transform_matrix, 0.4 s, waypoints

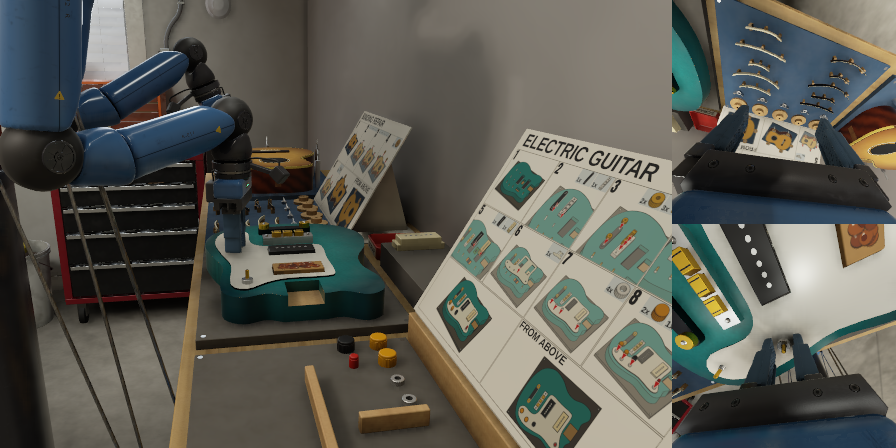R 298 -77 942, 0 0 -100, -36 -93 0, 27. L 352 286 1065, 37 0 -93, 0 100 0, 94. Base. Camera 151 -1036 1260, 32 90 -28, 94 -33 1
right matrix: 0.932 -0.363 -0.002 0.298 -0.363 -0.932 -0.003 -0.077 0.000 0.004 -1.000 0.942; gripper: 0.027
left matrix: -0.928 0.003 0.373 0.352 0.002 1.000 -0.003 0.286 -0.373 -0.002 -0.928 1.065; gripper: 0.094
base: 0.000 0.000 0.000

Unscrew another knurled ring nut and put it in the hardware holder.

right matrix: 0.238 -0.971 -0.003 0.298 -0.971 -0.238 -0.001 -0.077 0.000 0.003 -1.000 0.941
